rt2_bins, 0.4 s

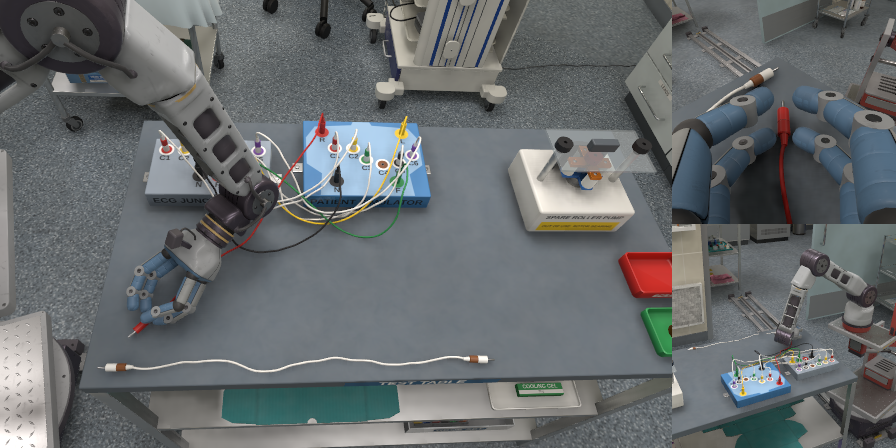R 580 -202 32, -81 -45 -37, -49 87 0, 13, tips 18 -15 147, 18 15 147, -18 15 147, -18 -15 147. Base. Camera 705 -570 767, 25 49 -84, 93 -35 8

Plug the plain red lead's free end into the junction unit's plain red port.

0 128 128 123 128 128 128 228 128 128 128 128 128 128 128 128 128 128 128 128 128 128 128
